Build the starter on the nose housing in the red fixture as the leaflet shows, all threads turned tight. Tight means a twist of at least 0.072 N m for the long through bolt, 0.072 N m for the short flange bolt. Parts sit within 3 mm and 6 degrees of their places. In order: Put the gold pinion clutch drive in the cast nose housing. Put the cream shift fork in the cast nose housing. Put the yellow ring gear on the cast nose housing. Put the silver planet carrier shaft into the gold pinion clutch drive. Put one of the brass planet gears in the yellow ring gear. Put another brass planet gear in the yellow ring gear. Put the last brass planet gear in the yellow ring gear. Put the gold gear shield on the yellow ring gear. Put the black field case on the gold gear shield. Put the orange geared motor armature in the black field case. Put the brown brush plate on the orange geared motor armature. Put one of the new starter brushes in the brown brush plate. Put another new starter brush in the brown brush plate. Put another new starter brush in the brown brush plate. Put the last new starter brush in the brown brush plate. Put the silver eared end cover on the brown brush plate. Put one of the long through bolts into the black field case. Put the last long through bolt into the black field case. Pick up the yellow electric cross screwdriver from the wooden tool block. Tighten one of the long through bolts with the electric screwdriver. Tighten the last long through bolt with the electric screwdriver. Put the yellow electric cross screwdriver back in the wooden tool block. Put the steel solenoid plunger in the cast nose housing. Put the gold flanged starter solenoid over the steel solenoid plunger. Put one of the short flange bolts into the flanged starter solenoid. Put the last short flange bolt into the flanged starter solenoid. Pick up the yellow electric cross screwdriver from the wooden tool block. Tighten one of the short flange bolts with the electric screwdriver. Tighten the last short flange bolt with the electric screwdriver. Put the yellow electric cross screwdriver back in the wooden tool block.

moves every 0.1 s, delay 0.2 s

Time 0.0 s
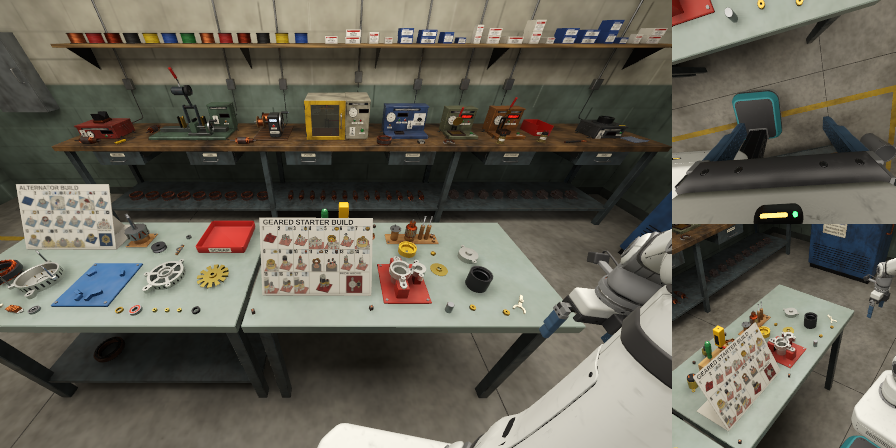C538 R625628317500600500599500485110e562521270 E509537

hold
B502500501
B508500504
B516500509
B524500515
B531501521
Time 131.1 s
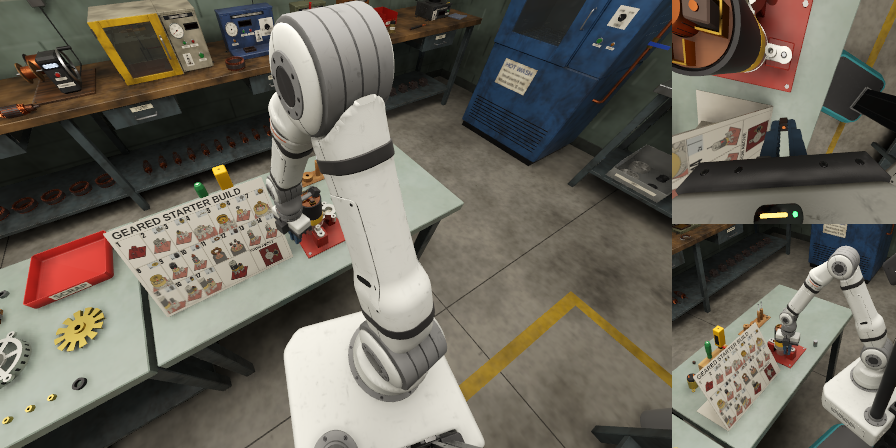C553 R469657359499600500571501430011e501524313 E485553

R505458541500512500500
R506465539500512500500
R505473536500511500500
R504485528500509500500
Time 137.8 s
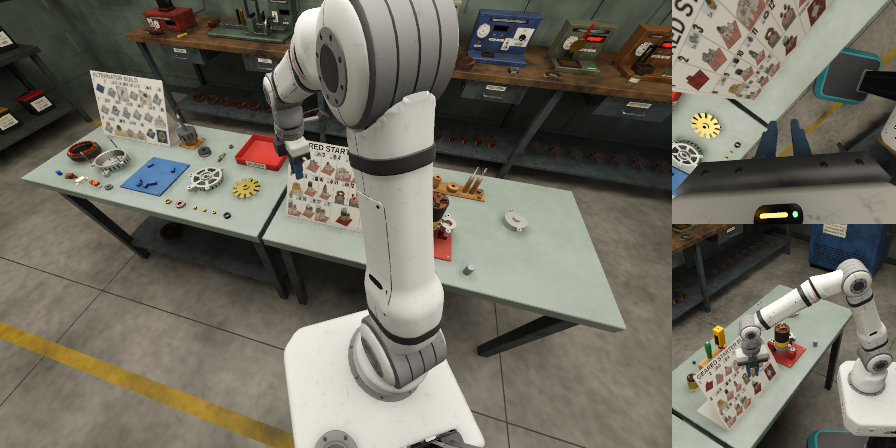C553 R472620383500600500550500413019e509521310 E485553

hold
hold
hold
hold
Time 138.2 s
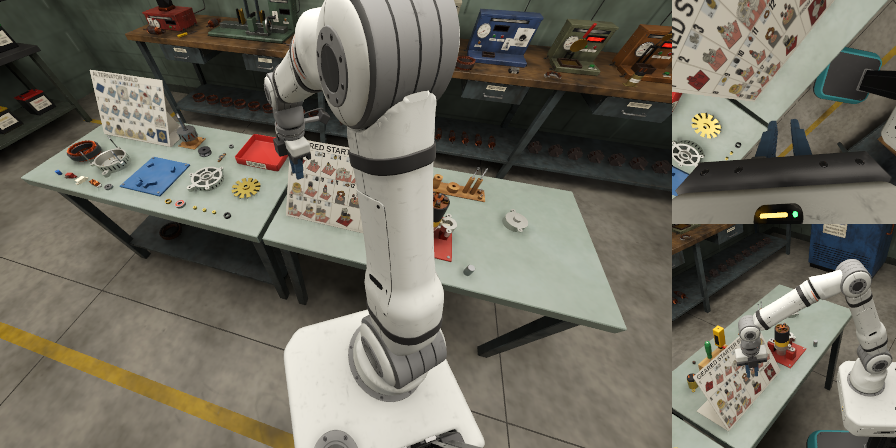C553 R472620383500600500550500413019e510521310 E485553

R500500500
hold
R500500500 B500500499
B505500493
B514500479
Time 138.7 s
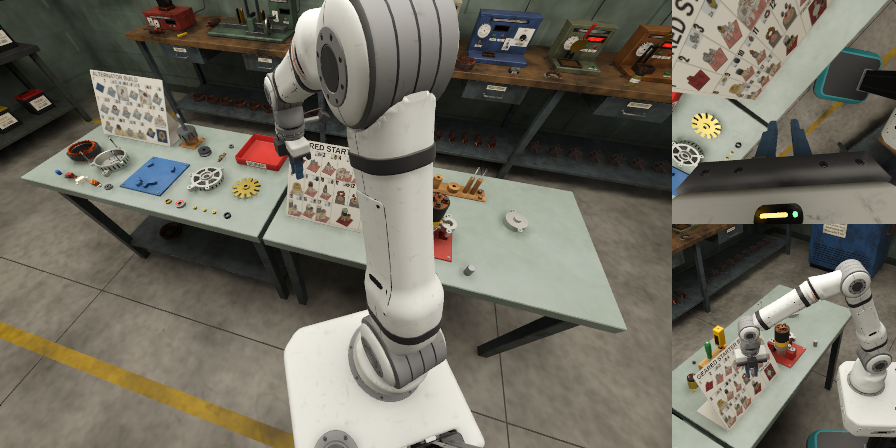C553 R472621383500600500550500413019e510521309 E485553

R500500502 B525499459
R501502504 B534498434
B542496412
B546494396
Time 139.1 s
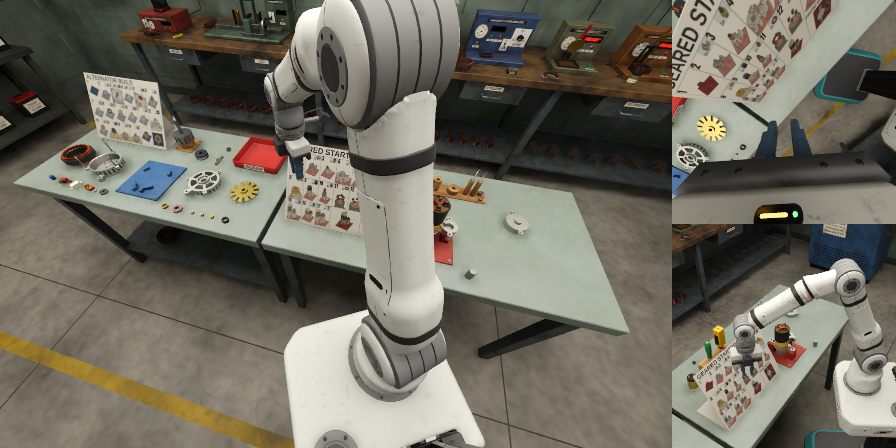C553 R472620384500600500550500413019e510521310 E485553

R501500502 B547492387
R501500500500501500500 B545491388
R501499499 B542488400
B535486421
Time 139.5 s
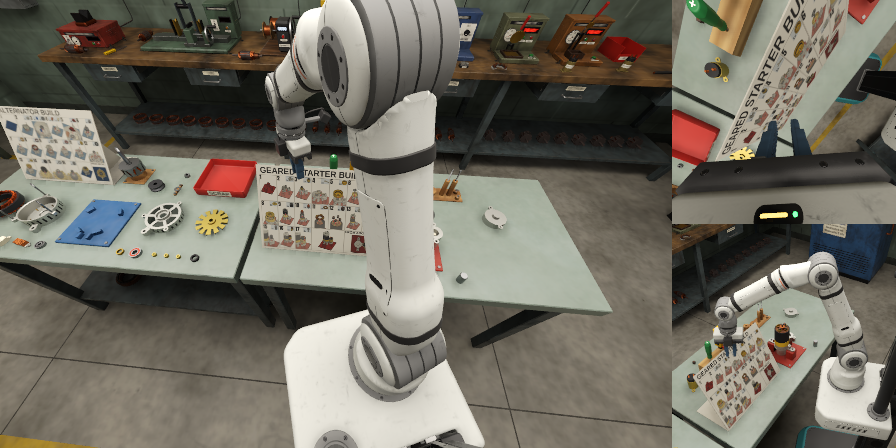C553 R473620384500600500549500413019e510521310 E485553

B526485448
R499499497500499500500 B517481480
R499500498
R498499498
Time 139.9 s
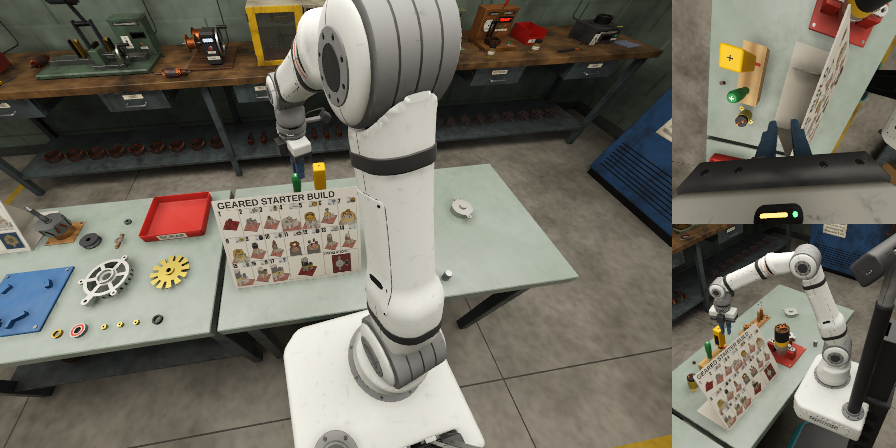C553 R473621384500600499549500413019e510521309 E485553

R499498497
hold
hold
hold
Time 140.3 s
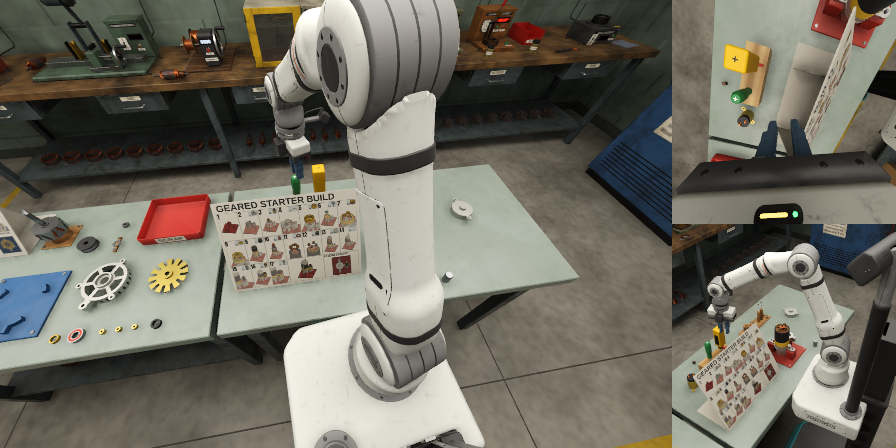C553 R472620383500600499550499413019e509521309 E485553

hold
hold
hold
R499496504500496500508 B500500500
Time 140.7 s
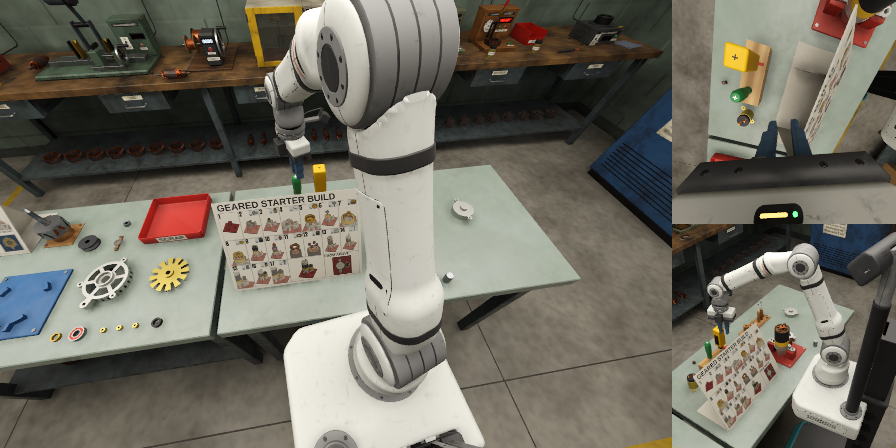C553 R472620383500600499550500413019e509521309 E485553

R497494510499491500500
R494499521499484499500
R491507528498478499500
R489514534498473499500
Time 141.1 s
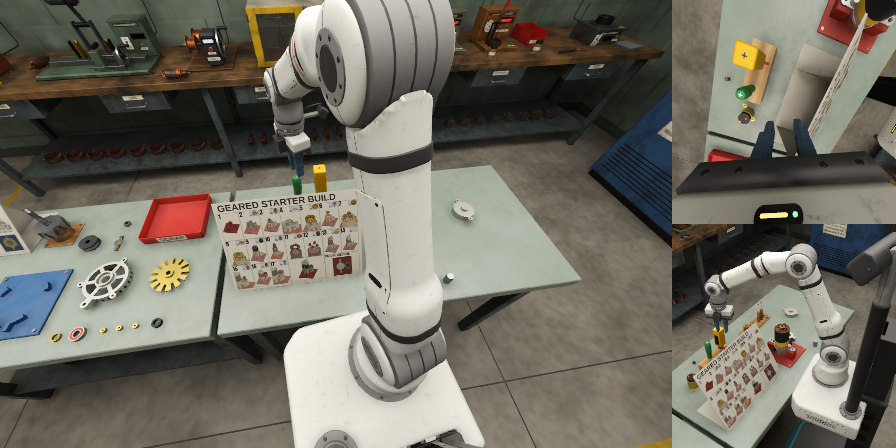C553 R471619387500600499559499420027e508523313 E485553

R488521539497469500500
R488527540497467500500
R488529540497467500500
R488532540497468501500
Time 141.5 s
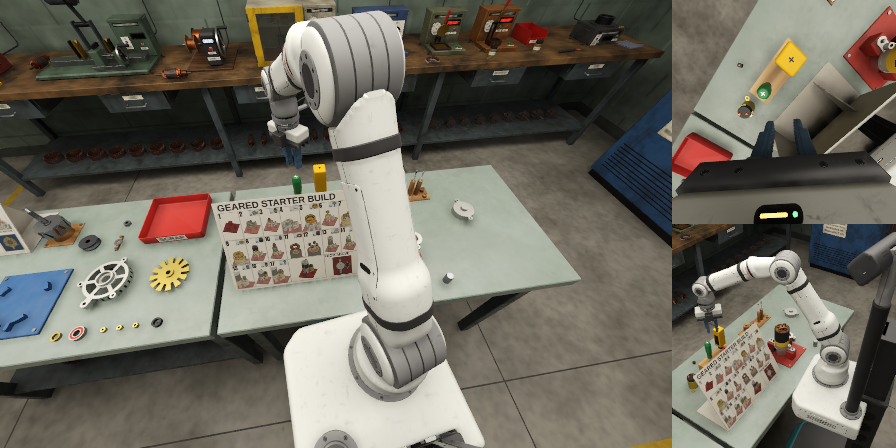C553 R466627402502600495587496450027e502533328 E485553

R488535540497468501500
R488540540497467501500
R488543540497467502500
R488548538497469502500
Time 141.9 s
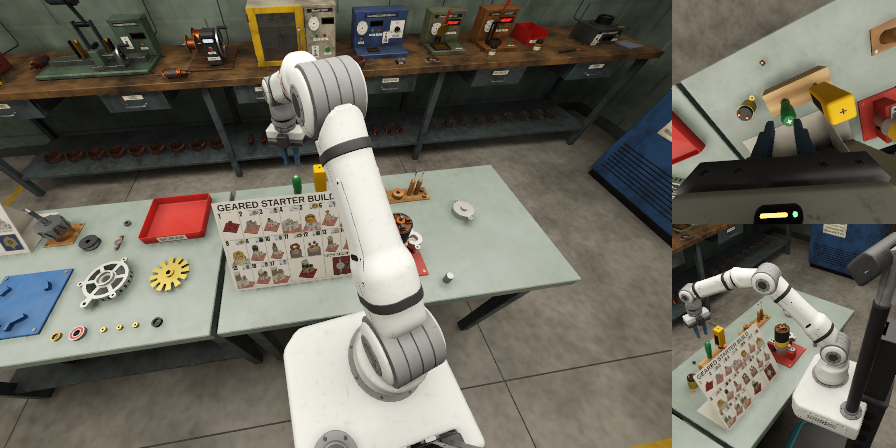C553 R460643421505599491600495500027e495550345 E485553

R489552536497471502500
R490555530497475502500
R492555524498480502500
R495550516499487501500
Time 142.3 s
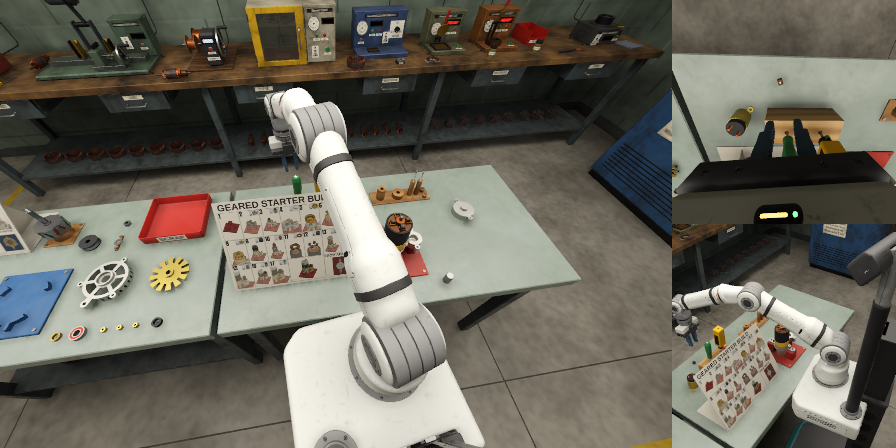C553 R457661433506599488594498534027e490576359 E485553

R497542509500492501500
R498531505
R499521502
R500510500500500500500
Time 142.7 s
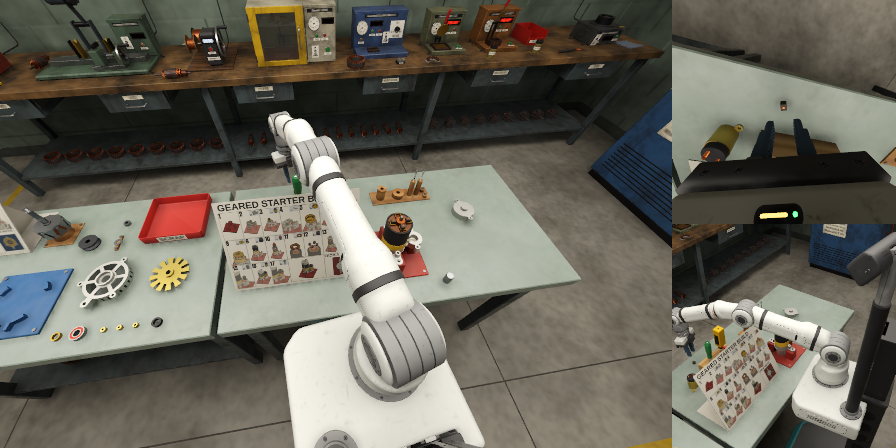C553 R455678438506599487588500547027e488594364 E485553

hold
R500500500
hold
hold
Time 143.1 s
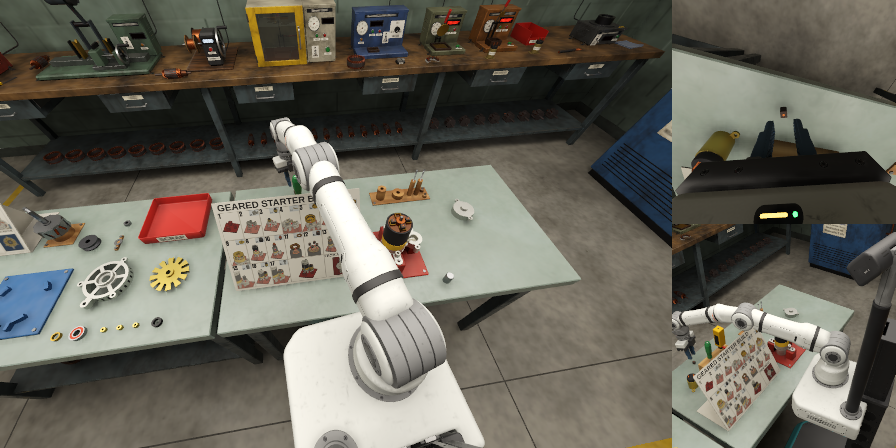C553 R455681438506599487588500547027e488596364 E485553

R500506500
R500513500
R499520500
R499522501501499500500
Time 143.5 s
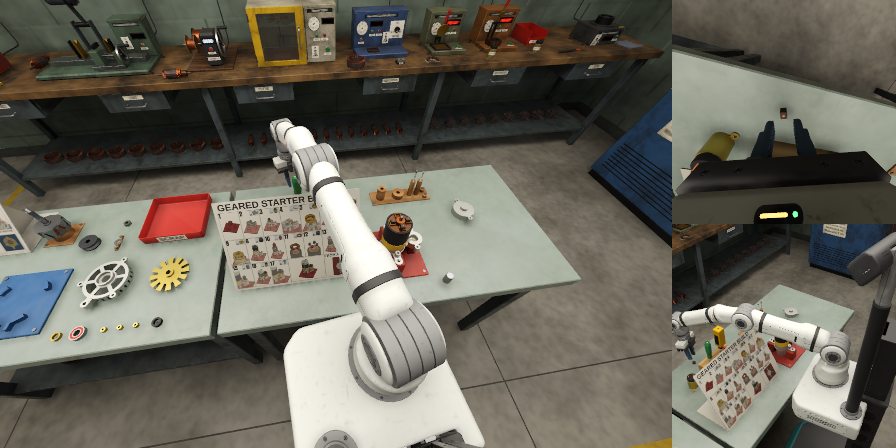C553 R455684438506599487588500547027e488598365 E485553

R499519500
R500513500
R500506500
hold
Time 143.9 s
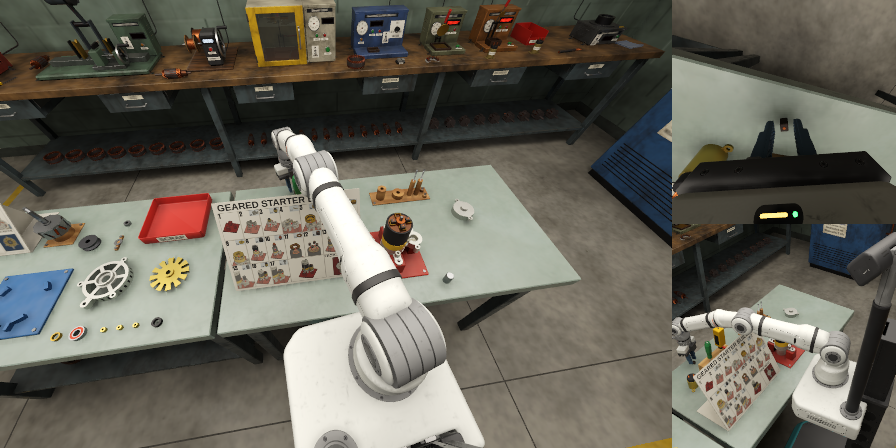C553 R455691438507599488588500547027e487604365 E485553

hold
hold
R500500500500500500473
hold
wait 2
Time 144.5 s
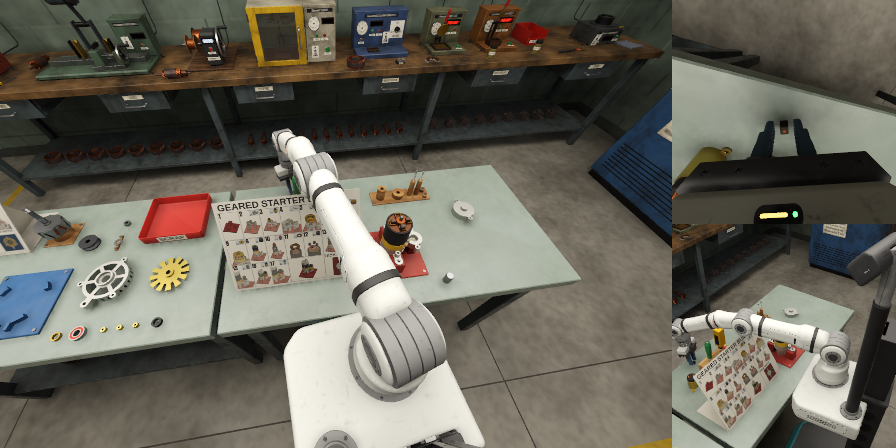C553 R455692438506599488588500547025e487604365 E485553

hold
hold
R500495499
R500487500
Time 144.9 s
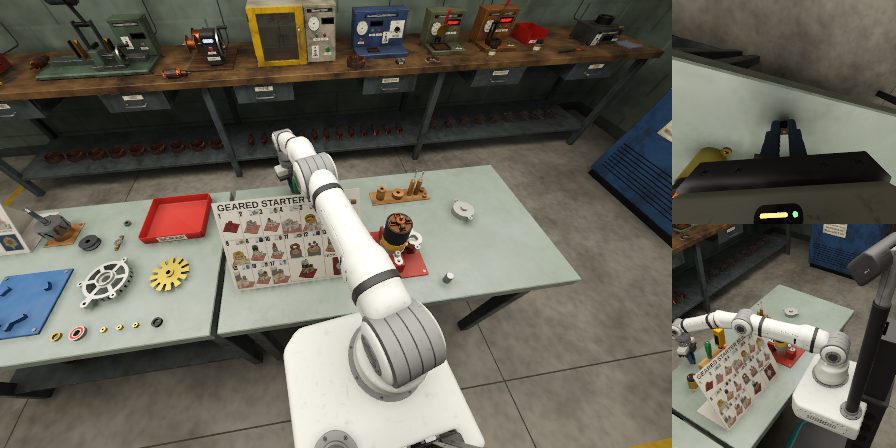C553 R455692438506599488588500547011e487604365 E485553

R500474500
R501461500
R502450498
R505442496500501500500
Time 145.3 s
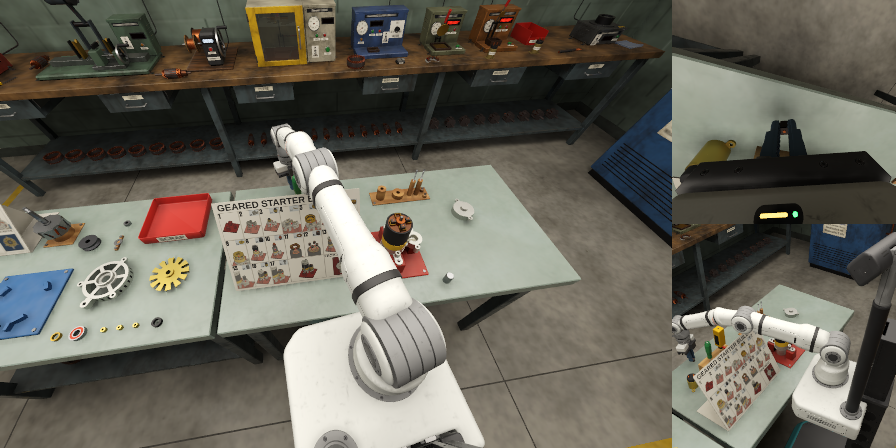C553 R455683438506599488588500547011e488597364 E485553

R509439493
R513438490499502500500
R518440486499502500500
R523443482500503500500
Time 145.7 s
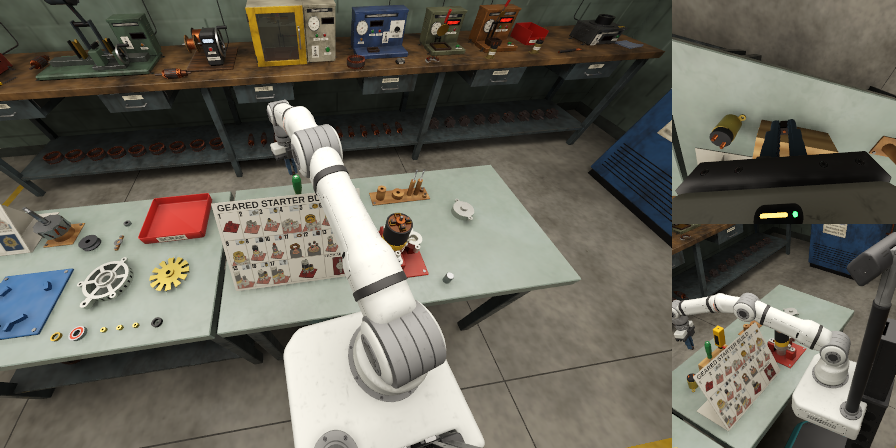C553 R459656435506599488589500546011e491579360 E485553

R529447478500503500500
R534452474500504499500
R538459471499504499500
R541464468499504500500
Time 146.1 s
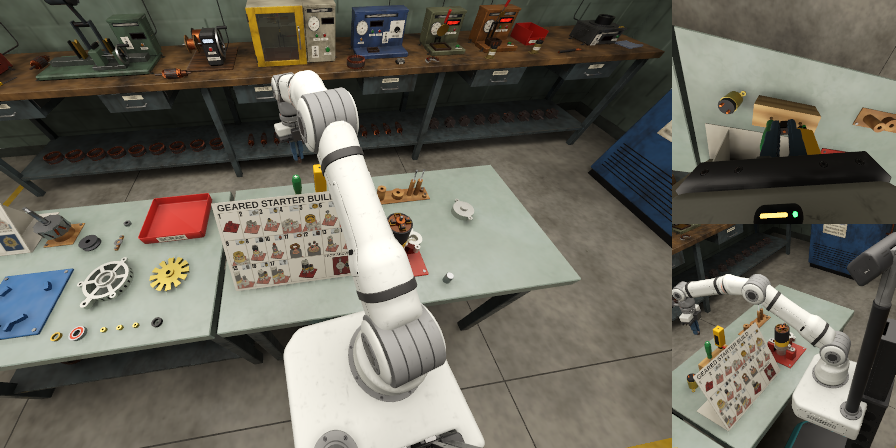C553 R469638427505599488591500542011e498556351 E485553

R544470465499505500500
R547475464500505500500
R549481463500505499500
R550485462499505499500
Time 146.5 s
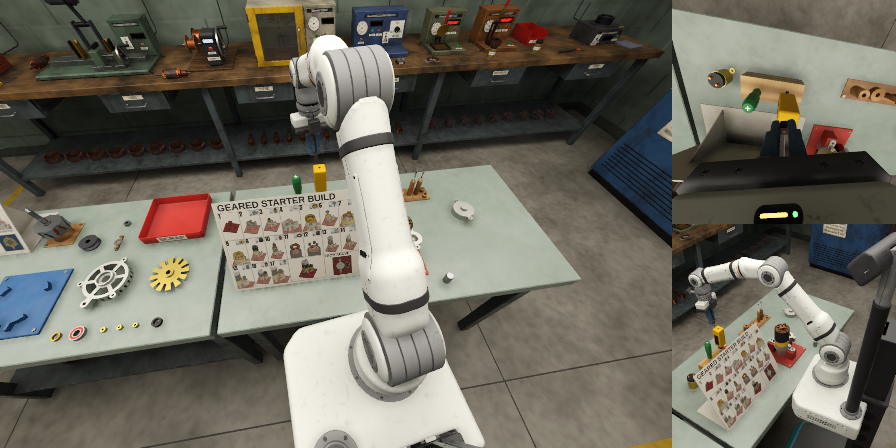C553 R486625414504599488593500536011e509538337 E485553

R550490462499506499500
R550494462499506500500
R551499461500505500500
R551502461500505500500
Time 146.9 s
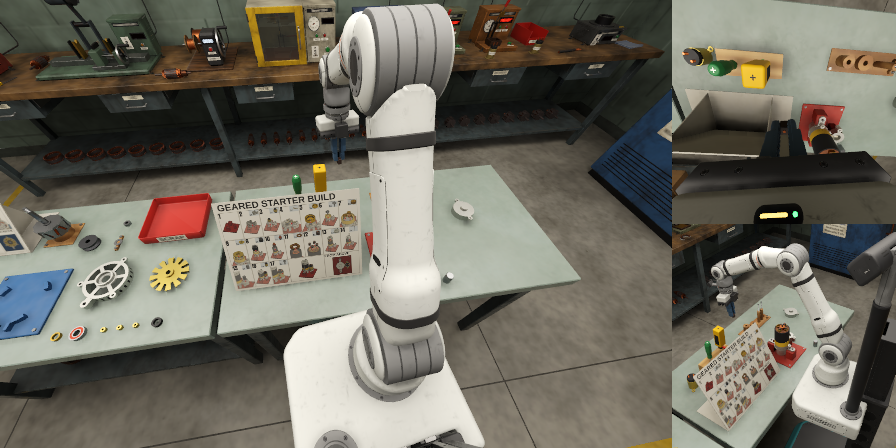C553 R509621397503599487596500528011e519526323 E485553

R551506461500506499500
R550510462499506499500
R548514463499505499500
R546518465500505500500
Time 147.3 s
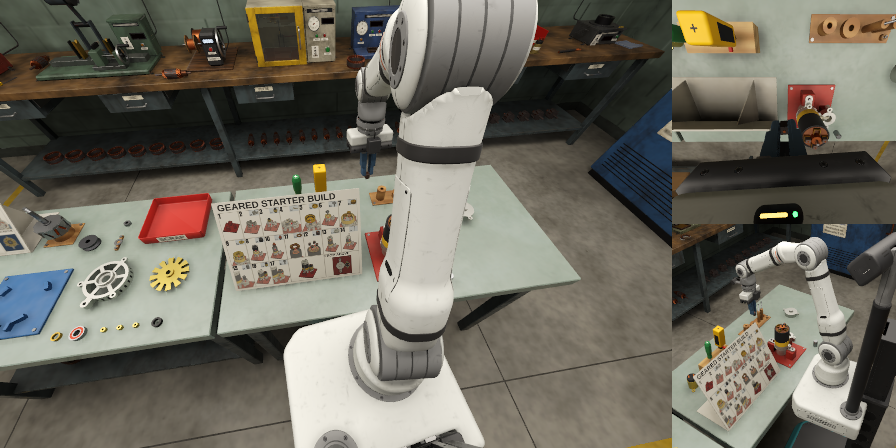C553 R526623383503599487598500521011e527520310 E485553

R540521470500504500500
R532522476500503499500
R522521484499502499500
R512519490
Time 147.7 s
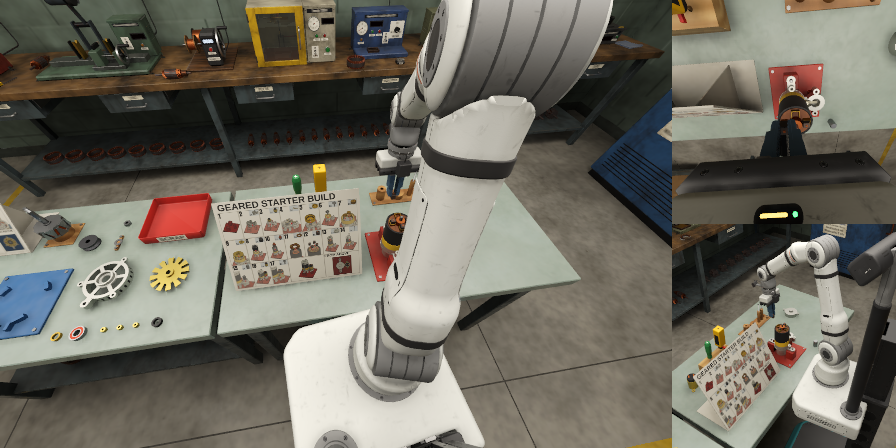C553 R543631371502599487599500516011e532518305 E485553

R506513496
R502506499
hold
hold
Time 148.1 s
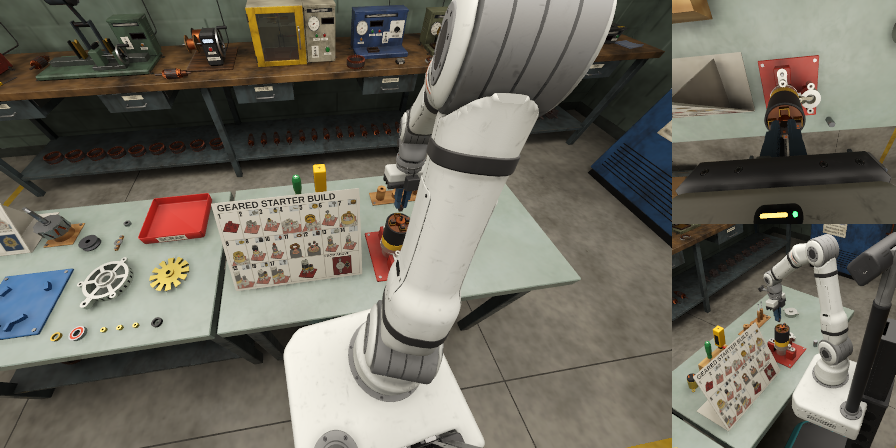C553 R546637368502599486599500515011e533519307 E485553

hold
R500508501500501500500
R500516501
R500519501500501500500
R500516501
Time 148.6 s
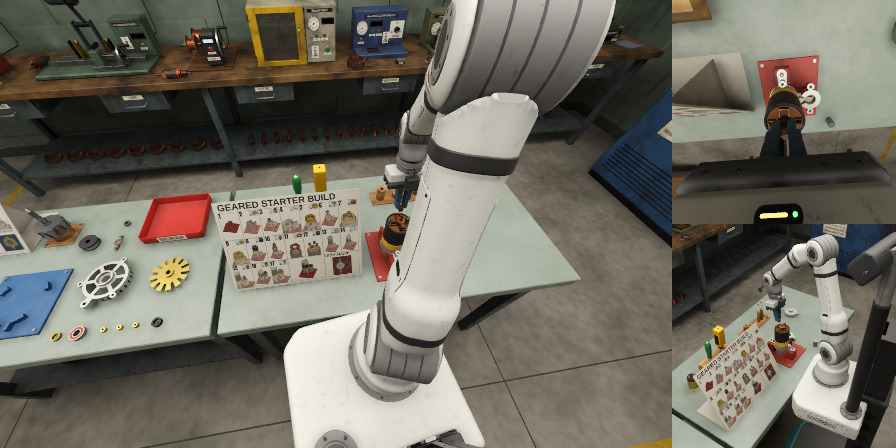C553 R546639369502599486599500514011e534519309 E485553

R500512500
R500510499
hold
R500502500
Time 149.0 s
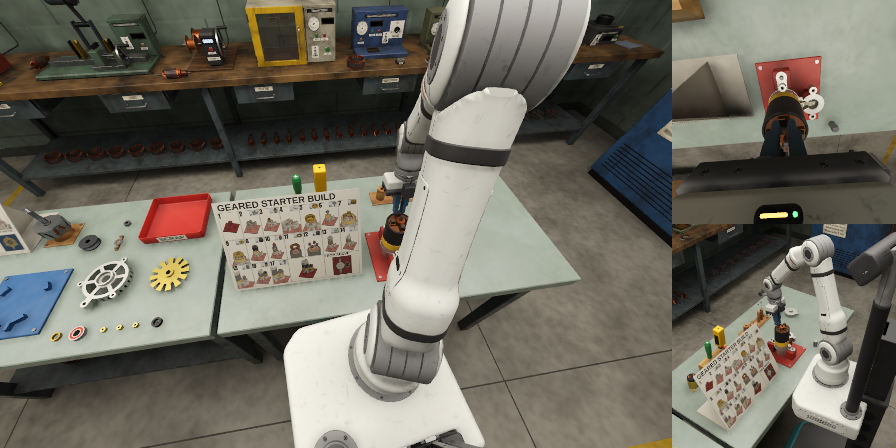C553 R546645369502599486599500514011e534521313 E485553

hold
hold
R500499500500500500534
hold
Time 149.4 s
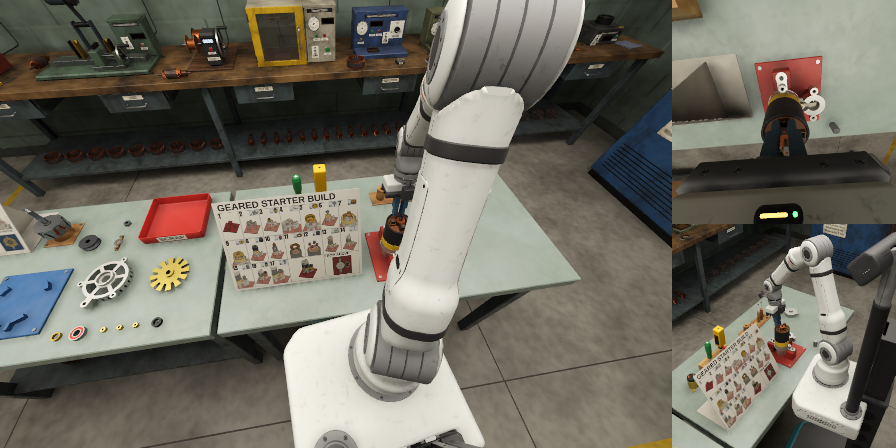C553 R546646369502599486599500513011e534521313 E485553

hold
hold
hold
hold
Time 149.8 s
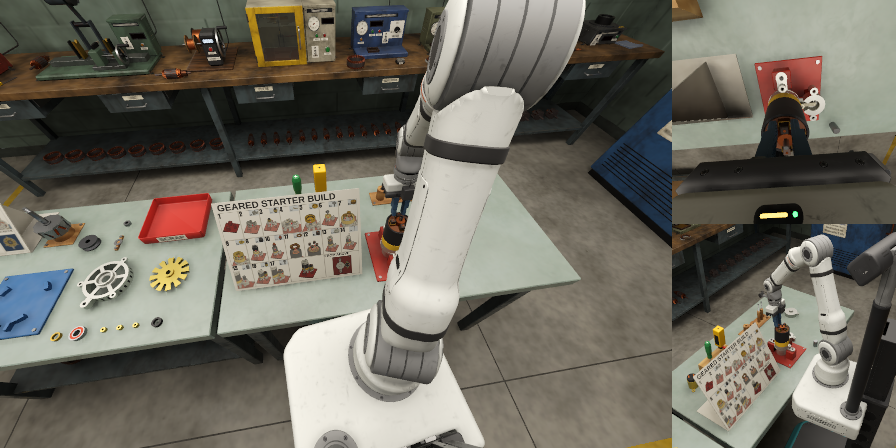C553 R546646369502599486599500513028e534521313 E485553

hold
hold
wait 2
R500495500
R500486500
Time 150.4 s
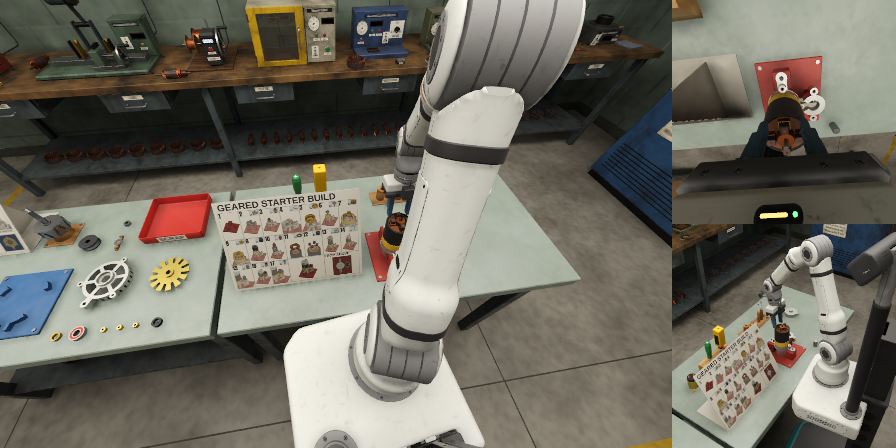C553 R546646369502599486599500513045e534521313 E485553

R508478504501500500500
R521475511501499501500
R537483519501499501500
R550498526502498501500
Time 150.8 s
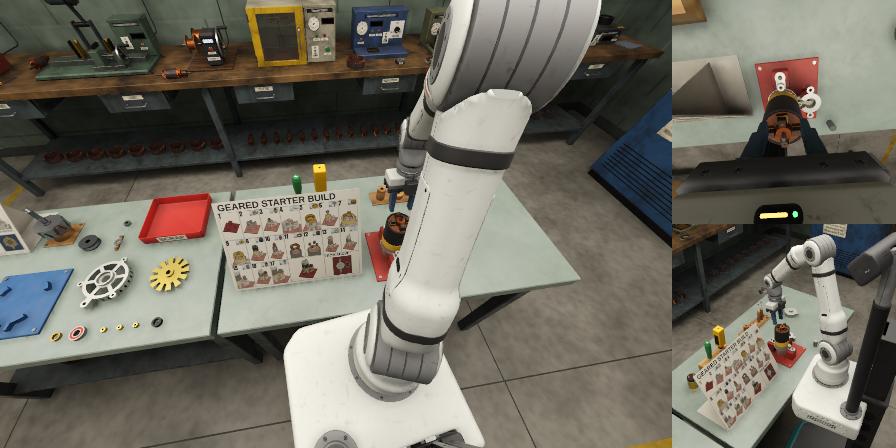C553 R550638371502599488599500514045e535520310 E485553

R557512529503498501500
R559519530503498501500
R558523530503498501500
R557526529503498500500
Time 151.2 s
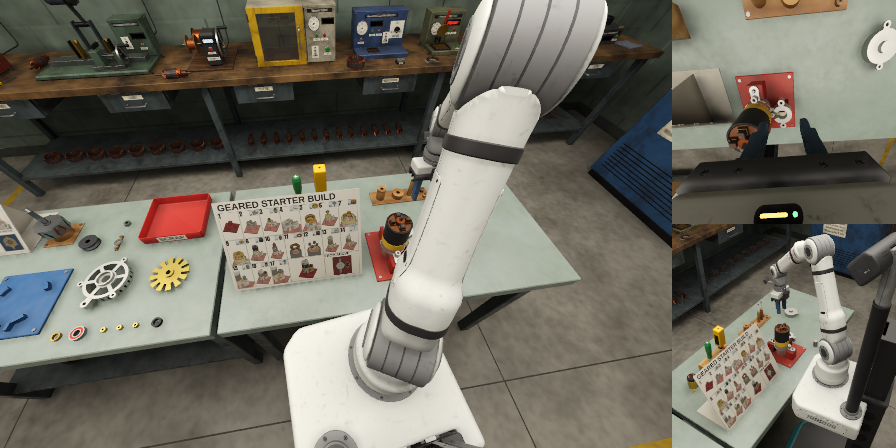C553 R571640382500600491599502516045e545525319 E485553

R556528529503498500500
R555530529503498500500
R554532529503498500500
R554533528503498499500
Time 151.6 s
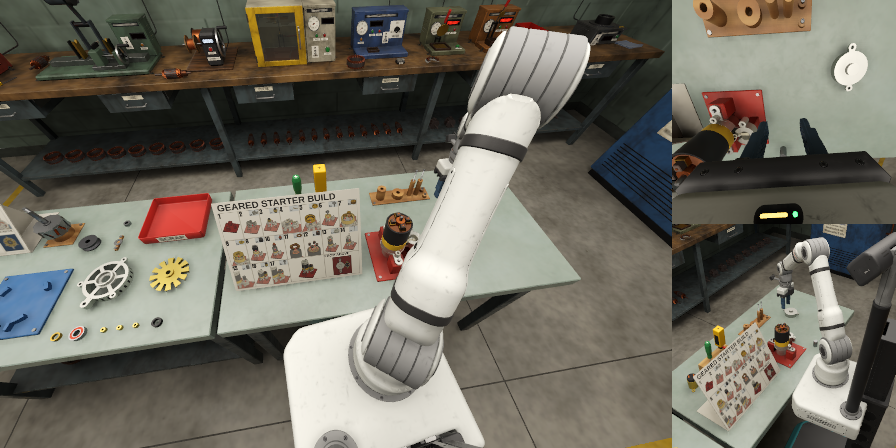C553 R596653395498600494598503519045e559538331 E485553

R553534527504497499500
R550535526
R544535523503498499500
R537532519
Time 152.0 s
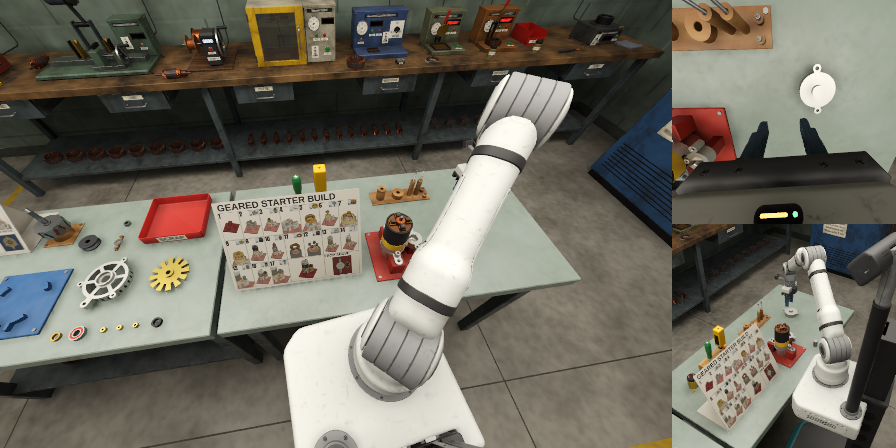C553 R616666406499600498597502523045e573555341 E485553

R527527514502499499500
R517521509
R508514505
R502507502501500499500
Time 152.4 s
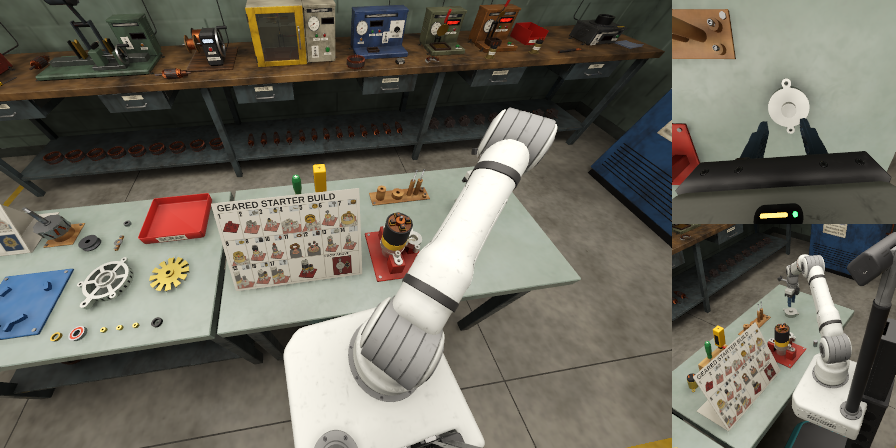C553 R626675410499600499597501524045e580569346 E485553

hold
hold
hold
R500506501
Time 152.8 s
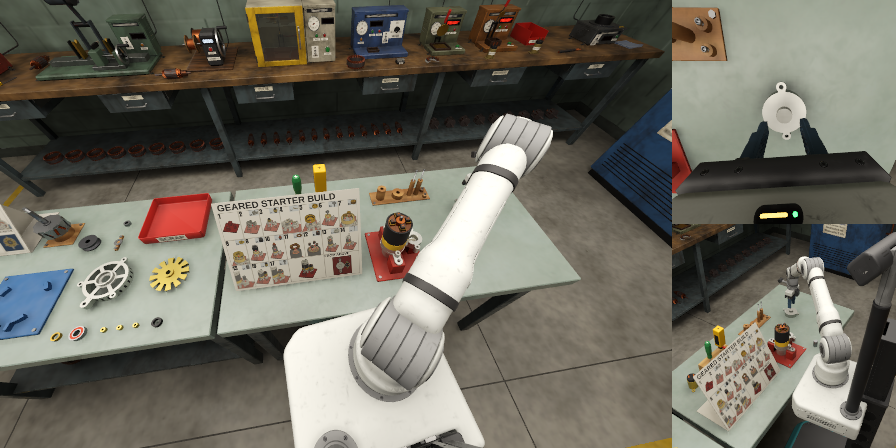C553 R627677411500600500597500524045e581570346 E485553

R500513501500499500500
R500521501
R500524501500499500500
R500520500
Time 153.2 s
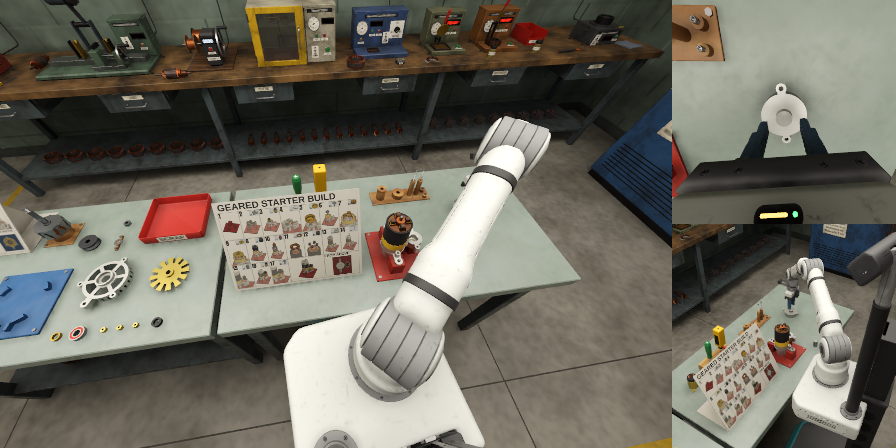C553 R627682411500600500597500525045e582573347 E485553

R500514500
R500506500
hold
hold
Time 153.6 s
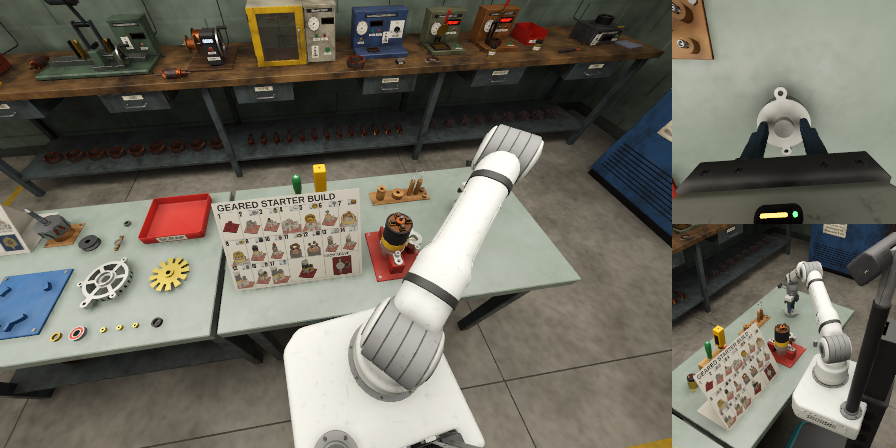C553 R627688412500600500597500525045e583577349 E485553

R500500499500500500460
R500500499500500500460
R500500500500500500460
R500500500500500500460
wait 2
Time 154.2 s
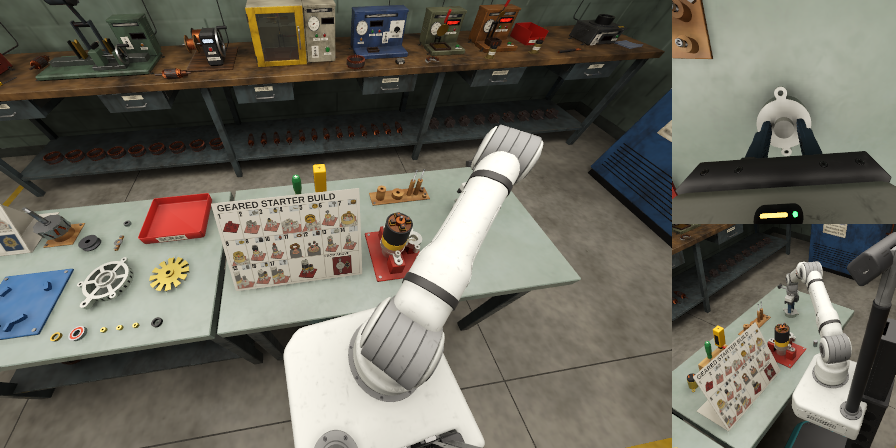C553 R627688412500600500597500525028e583577349 E485553

R499499500
R498492499
R496482497
R488470492
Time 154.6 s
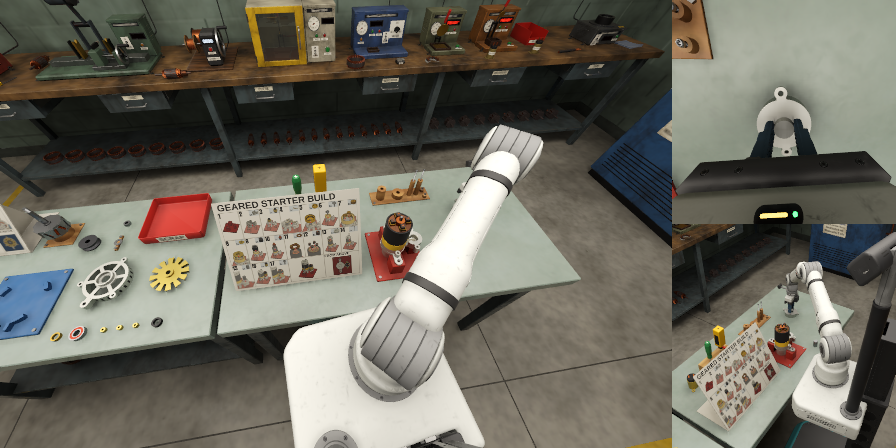C553 R626688411500600500597500525027e582576348 E485553

R478463487
R468458482500501500500
R461457477500502500500
R458458474
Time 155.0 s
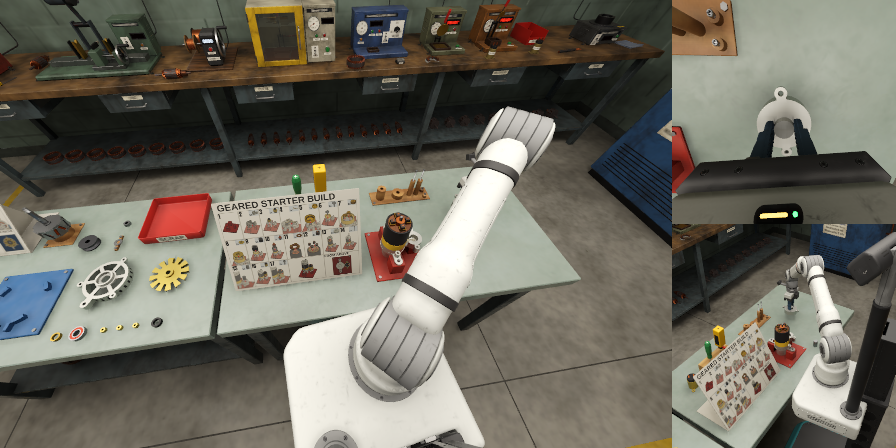C553 R616672405500600501597500524027e576561344 E485553

R456459473499502500500
R455461473499502501500
R453462472
R453463471500502501500
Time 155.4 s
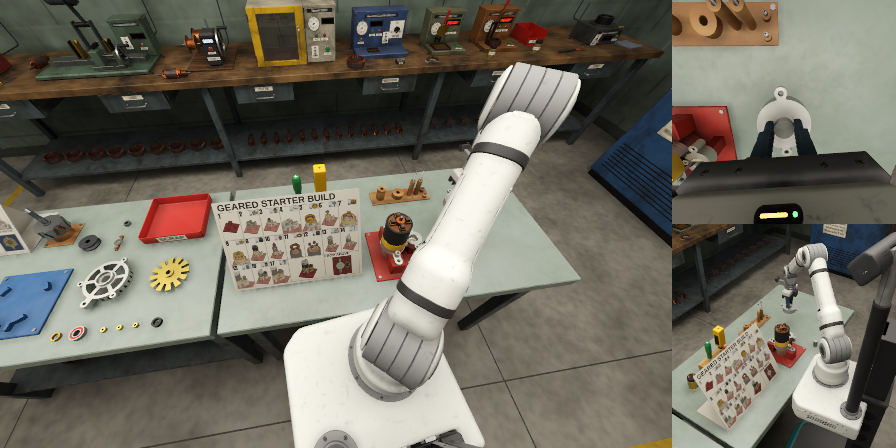C553 R601658396501600501598499522027e564542333 E485553

R452464471
R452466471499502500500
R451468471499502500500
R451469470499502501500
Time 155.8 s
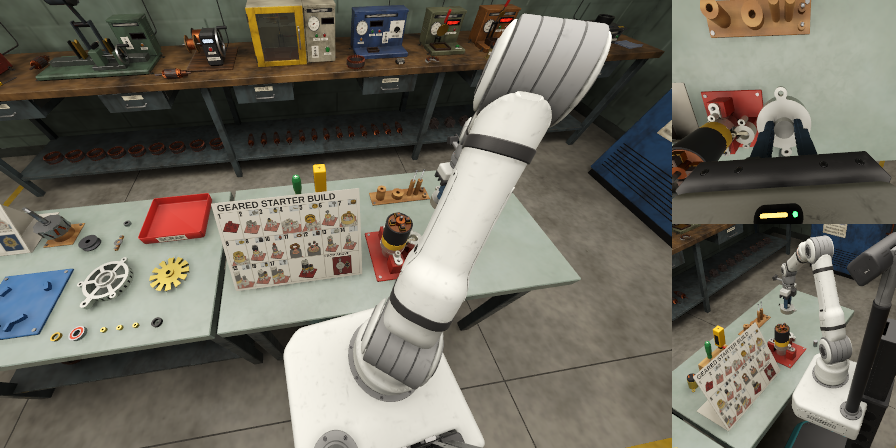C553 R582644384501600501598499520027e550527319 E485553

R450470469500502501500
R450473470500502501500
R452478471500502501500
R457486474499502501500
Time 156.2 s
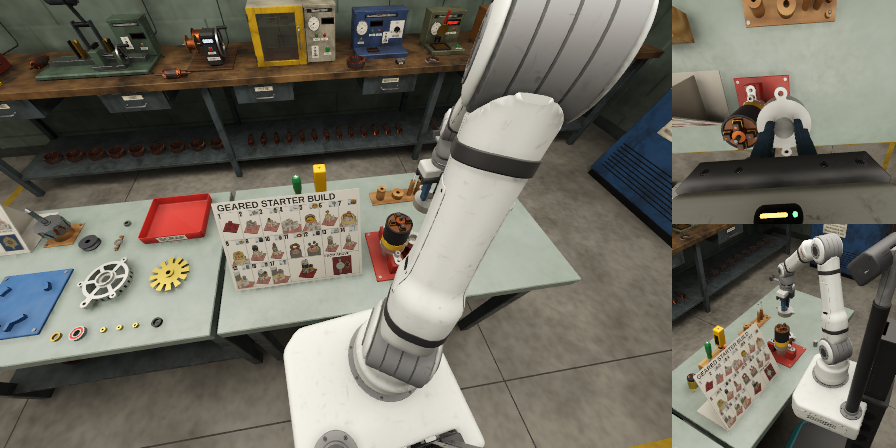C553 R560631371501600501599499517027e538517302 E485553

R465495478
R476504486
R487509493
R495507498500501500500
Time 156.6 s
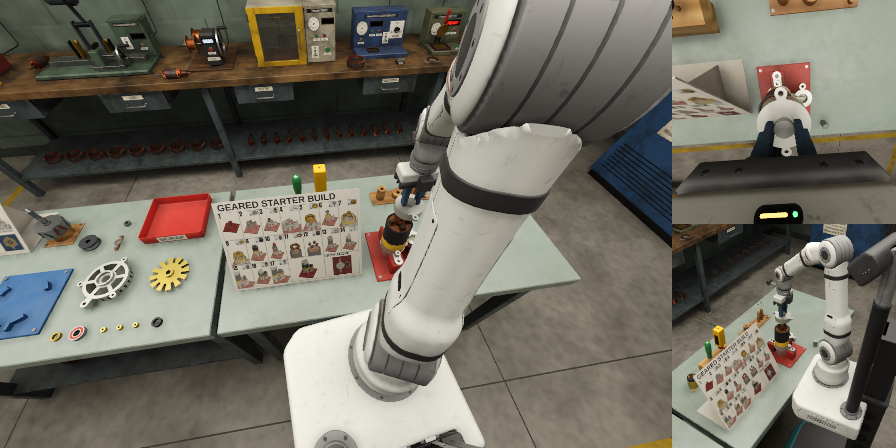C553 R548630363500600500599500515027e532514292 E485553

hold
hold
hold
R500500500
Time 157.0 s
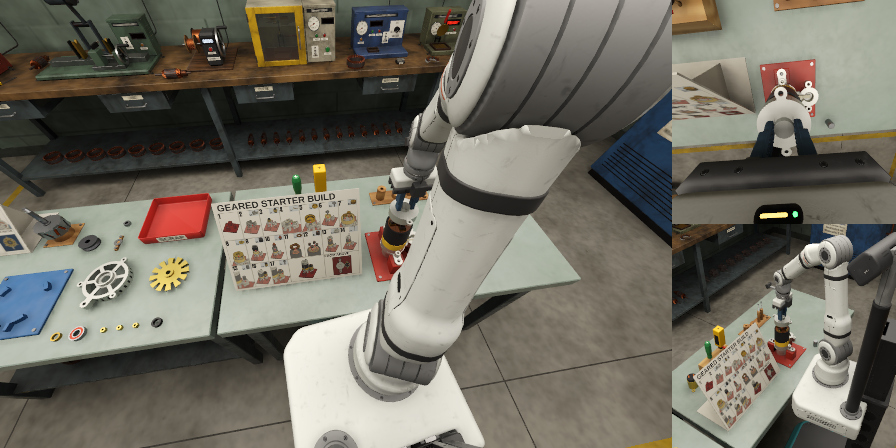C553 R547632363500600500599500514027e531515292 E485553

R500505500
R500513499500499500500
R500519499
R500520499
R500516500
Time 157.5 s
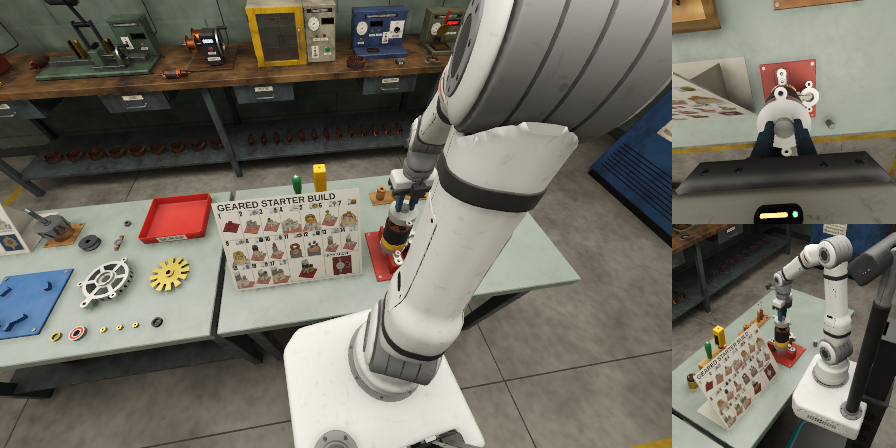C553 R547635362500600500599500515027e532515295 E485553

R500512500
R500507500
hold
hold
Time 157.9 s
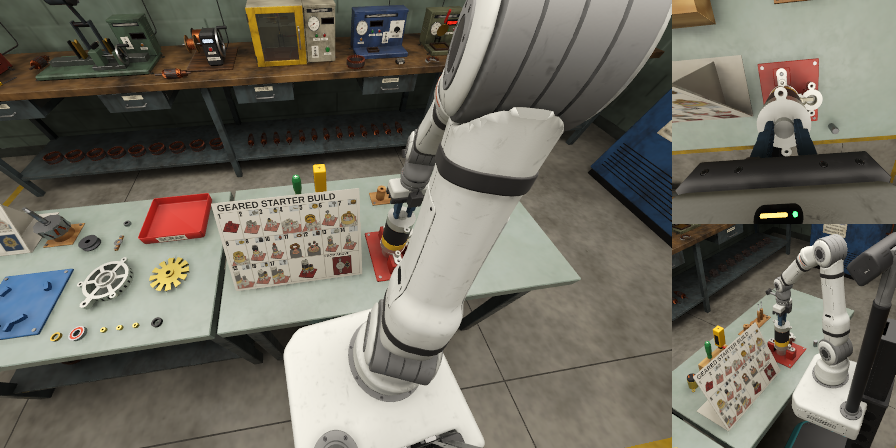C553 R547641362500600500599500515027e533516299 E485553

R500500499
hold
R500500500500500500510
hold
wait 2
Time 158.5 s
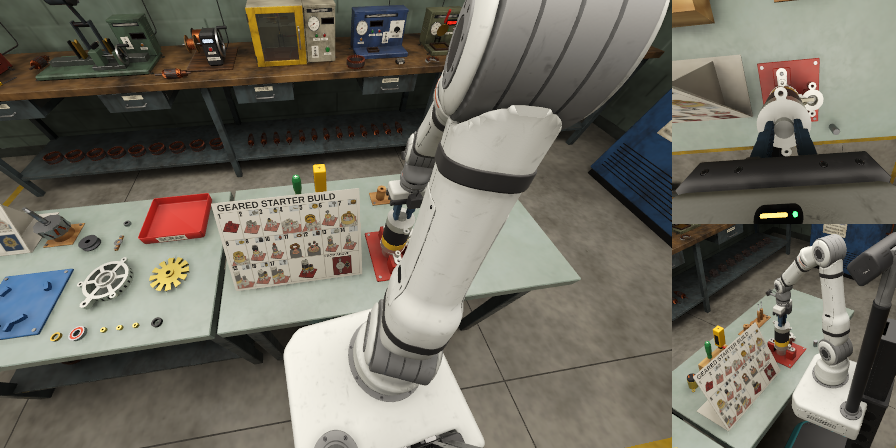C553 R547642362500600500599500515031e533516300 E485553

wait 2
R500498500
R500490500
R500482502500501500500
R505477514500508500500
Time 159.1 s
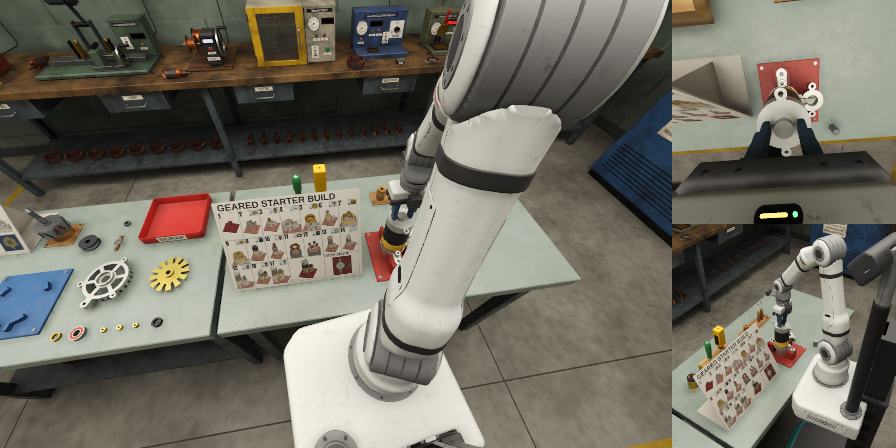C553 R547641362500600500599500515037e533516298 E485553

R512477528500516500500
R519485544500525500500
R522495553500531500500
R524503557500533500500
